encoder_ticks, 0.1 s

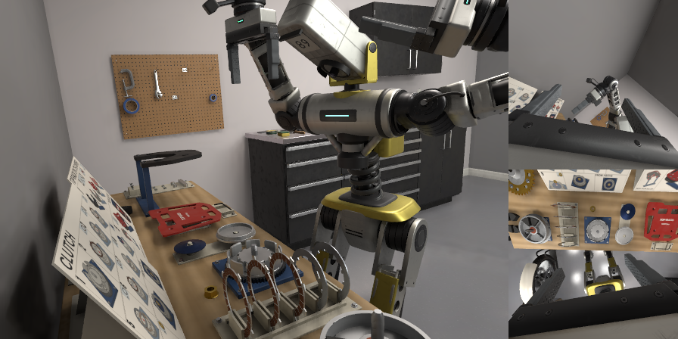R joints 150 1 -123 63 -26 99 -132, 403 -8 460, 0 0 -100, 0 -100 0, 110. L joints 29 108 -17 112 41 49 -58, 391 271 540, 41 -84 34, -76 -11 64, 110. Torso joints 424. Base. Camera 881 531 416, -64 -74 -22, -75 66 -7
3754,2061,646,2763,1755,3179,547,110,2377,3273,1850,3324,2517,2605,1393,110,424,0,0,2048

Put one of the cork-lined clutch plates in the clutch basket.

3754,2061,645,2762,1755,3180,547,110,2422,3201,1755,3367,2673,2475,1590,110,424,0,0,2048
